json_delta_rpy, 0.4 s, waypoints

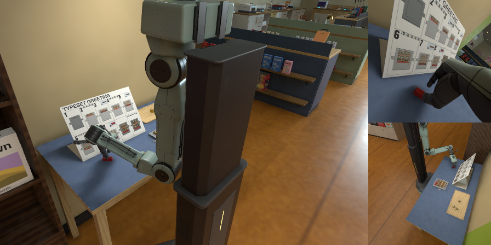R 512 15 50, 7 -9 -99, 65 -75 11, 10, tips 19 35 148, 21 76 150, 8 52 90, -14 48 79. Base. Camera -408 494 835, 55 -65 -51, -75 -67 4

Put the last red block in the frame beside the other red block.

{"arm": {"position": {"x": 1.0, "y": 4.2, "z": -4.6}, "rotation": {"roll": 0.7, "pitch": 0.1, "yaw": 0.0}, "thumb": {"thumb_x": 0.1, "thumb_y": 0.0, "thumb_z": 0.0}, "index": {"index_x": -0.7, "index_y": -0.3, "index_z": 0.0}, "middle": {"middle_x": 0.0, "middle_y": 0.0, "middle_z": 0.1}, "ring": {"ring_x": -0.1, "ring_y": 0.4, "ring_z": 0.0}}}
